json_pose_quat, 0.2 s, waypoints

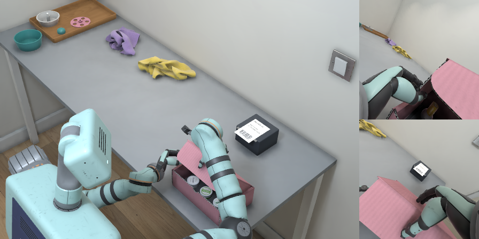R 580 0 933, -18 17 -97, 98 -1 -19, 64, tips 12 -4 105, 18 69 105, 4 76 106. L 573 111 864, 86 -45 -22, -46 -89 0, 1, tips 12 -31 104, 18 -45 105, 2 -45 105. Base. Camera -198 -749 2070, 49 57 -67, 76 -66 0
{"right": {"position": [0.580, 0.000, 0.933], "rotation": [0.125, -0.711, -0.692, 0.006], "gripper": 0.064, "thumb": [0.012, -0.004, 0.105], "index": [0.018, 0.069, 0.105], "middle": [0.004, 0.076, 0.106]}, "left": {"position": [0.573, 0.111, 0.864], "rotation": [0.149, 0.760, -0.186, 0.605], "gripper": 0.001, "thumb": [0.012, -0.031, 0.104], "index": [0.018, -0.045, 0.105], "middle": [0.002, -0.045, 0.105]}, "base": [0.000, 0.000, 0.000]}

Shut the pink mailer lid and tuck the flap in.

{"right": {"position": [0.583, 0.000, 0.930], "rotation": [0.106, -0.711, -0.695, -0.012], "gripper": 0.044, "thumb": [0.013, 0.004, 0.106], "index": [0.018, 0.066, 0.105], "middle": [0.003, 0.073, 0.106]}, "left": {"position": [0.574, 0.110, 0.864], "rotation": [0.152, 0.760, -0.189, 0.603], "gripper": 0.000, "thumb": [0.013, -0.044, 0.099], "index": [0.017, -0.038, 0.103], "middle": [0.003, -0.038, 0.102]}}
